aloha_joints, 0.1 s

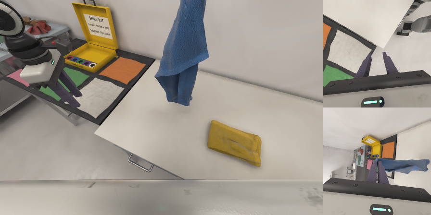R joints 136 50 -87 106 -72 63 -74, 479 -84 1378, 64 56 -53, -28 -48 -83, 5. L joints 74 62 -59 109 88 -107 -31, 424 321 1013, 0 0 -100, -97 -24 0, 42. Torso joints 392. Base. Head 0 54. Camera 143 0 1351, 58 0 -81, 0 -100 0
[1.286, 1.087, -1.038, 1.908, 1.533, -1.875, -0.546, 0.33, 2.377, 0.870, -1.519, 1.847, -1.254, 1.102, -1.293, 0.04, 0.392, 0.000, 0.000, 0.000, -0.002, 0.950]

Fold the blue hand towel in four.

[1.286, 1.087, -1.038, 1.908, 1.532, -1.875, -0.546, 0.33, 2.376, 0.872, -1.518, 1.849, -1.255, 1.099, -1.293, 0.00, 0.392, 0.000, 0.000, 0.000, 0.001, 0.950]
